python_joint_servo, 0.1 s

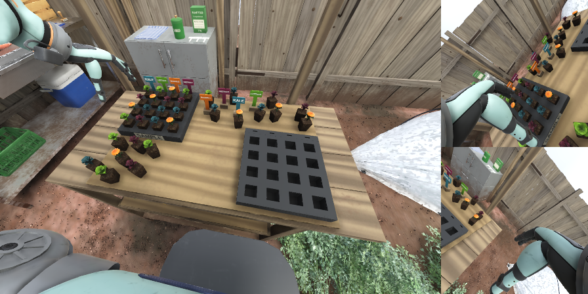R joints 50 131 -23 111 140 -72 38, 410 -410 325, 0 0 -100, 100 0 0, 81, tips 13 -10 103, 18 89 104, 3 90 105. L joints 41 106 -10 116 123 -78 43, 452 348 248, 0 0 -100, -97 26 0, 81, tips 13 10 103, 18 -89 104, 3 -90 105. Torso joints 214. Base. Head 10 46. Camera 153 14 466, 56 12 -82, 17 -98 -3
right.servo_j([0.865, 2.285, -0.409, 1.940, 2.441, -1.259, 0.667])
right.gripper.move(0.081)
right.move_thumb(0.013, -0.010, 0.103)
right.move_index(0.018, 0.089, 0.104)
right.move_middle(0.003, 0.090, 0.105)
left.servo_j([0.712, 1.848, -0.180, 2.029, 2.141, -1.356, 0.755])
left.gripper.move(0.081)
left.move_thumb(0.013, 0.010, 0.103)
left.move_index(0.018, -0.089, 0.104)
left.move_middle(0.003, -0.090, 0.105)
torso.move(0.214)
base.move(0.000, 0.000, 0.000)
head.move(0.177, 0.797)

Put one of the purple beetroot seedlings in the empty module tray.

right.servo_j([0.861, 2.251, -0.408, 1.919, 2.422, -1.268, 0.680])
left.servo_j([0.717, 1.842, -0.182, 2.029, 2.138, -1.361, 0.759])
head.move(0.175, 0.796)
